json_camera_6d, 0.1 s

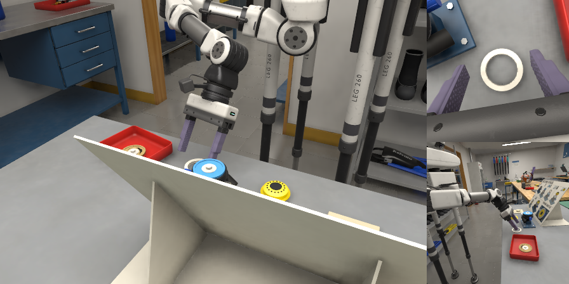R -37 24 750, -32 94 10, -77 -32 56, 76. Camera 462, -3 -85 -53
{"arm": {"position": [-0.037, 0.024, 0.750], "rotation": [-0.557, -0.101, -0.824, -0.767, -0.317, 0.557], "gripper": 0.076}}

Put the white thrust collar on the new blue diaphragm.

{"arm": {"position": [-0.038, 0.037, 0.758], "rotation": [-0.557, -0.101, -0.824, -0.767, -0.317, 0.558], "gripper": 0.072}}
